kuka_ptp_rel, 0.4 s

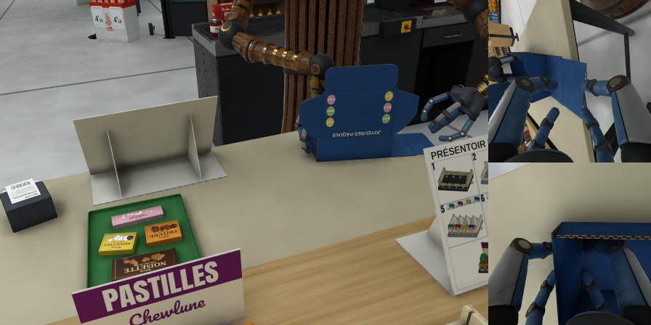R joints 16 53 -85 80 51 -89 1, 655 42 22, 0 -3 -100, 48 88 -3, 69, tips 0 -44 179, 46 0 179, 0 44 179, -44 0 179. L joints 96 59 -106 89 108 -67 -45, 534 446 57, 21 -71 -67, -81 25 -53, 70, tips 0 45 179, 45 0 179, 0 -45 179, -45 0 179. Torso joints 438. Base. Camera 2055 139 735, -85 -22 -49, -23 97 -5

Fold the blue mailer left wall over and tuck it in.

R: GRIP(75.1)
L: PTP_REL {A1 1.72, A2 -3.17, A3 -2.81, A4 -2.53, A5 -0.06, A6 0.90, A7 -4.61}
L: GRIP(70.4)
